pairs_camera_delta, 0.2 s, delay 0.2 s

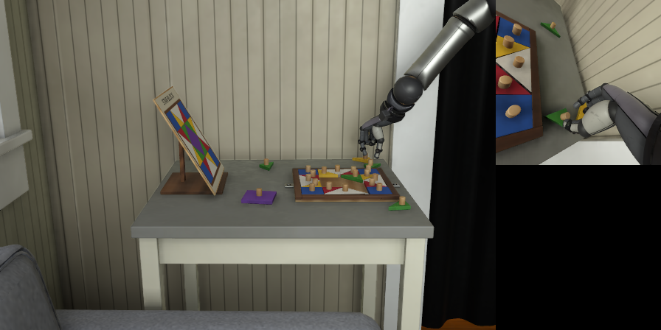R 327 -32 1460, 1 96 26, -61 -20 77, 15, tips 13 20 104, 13 58 105, 5 36 62, -8 34 55. Base. Camera 406, -2 -96 -27

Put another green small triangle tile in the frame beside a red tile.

position x=+0 y=+12 z=+3 rotation rx=+0.1 ry=+0.2 rz=-0.3 grip=-5 thumb thumb_x=+0 thumb_y=+4 thumb_z=+0 index index_x=-1 index_y=-3 index_z=+0 middle middle_x=+0 middle_y=+1 middle_z=+0 ring ring_x=+0 ring_y=+0 ring_z=+0
